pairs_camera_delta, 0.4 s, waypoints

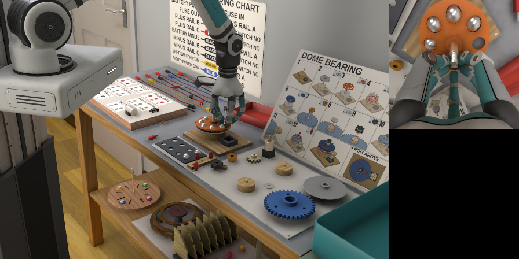R 104 -35 1546, 0 91 42, 89 -19 42, 22, tips 0 -19 146, 18 -6 146, 11 16 146, -11 15 146, -18 -5 147. Base. Camera 682, 0 -91 -42

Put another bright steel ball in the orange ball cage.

position x=+0 y=-11 z=-5 grip=+2 thumb thumb_x=+0 thumb_y=-1 thumb_z=+0 index index_x=+2 index_y=-1 index_z=+0 middle middle_x=+1 middle_y=+1 middle_z=+0 ring ring_x=-1 ring_y=+1 ring_z=+0 little little_x=-2 little_y=-1 little_z=+0
